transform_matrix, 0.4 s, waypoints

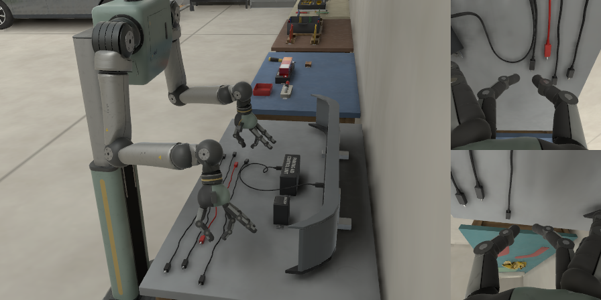R 452 -527 114, 14 -33 -93, 95 30 3, 20, tips 0 -19 145, 23 102 129, 0 18 146, -23 101 131. L 417 138 94, 5 10 -99, -98 18 -4, 20, tips 0 20 145, 23 -103 129, 0 -18 146, -23 -103 129. Base. Camera 754 -1608 896, -22 88 -42, 97 22 -4
right matrix: -0.274 0.952 0.136 0.452 0.894 0.305 -0.329 -0.527 -0.354 0.032 -0.935 0.114; gripper: 0.020; thumb: 0.000 -0.019 0.145; index: 0.023 0.102 0.129; middle: 0.000 0.018 0.146; ring: -0.023 0.101 0.131
left matrix: -0.171 -0.984 0.054 0.417 -0.979 0.176 0.102 0.138 -0.110 -0.036 -0.993 0.094; gripper: 0.020; thumb: 0.000 0.020 0.145; index: 0.023 -0.103 0.129; middle: 0.000 -0.018 0.146; ring: -0.023 -0.103 0.129
base: 0.000 0.000 0.000

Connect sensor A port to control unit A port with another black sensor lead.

right matrix: 0.009 0.999 0.033 0.426 0.935 0.004 -0.354 -0.597 -0.354 0.034 -0.935 0.068; thumb: 0.000 -0.019 0.144; ring: -0.023 0.103 0.129
left matrix: 0.024 -0.999 0.025 0.413 -0.980 -0.018 0.198 0.153 -0.197 -0.029 -0.980 0.064; middle: 0.000 -0.017 0.146
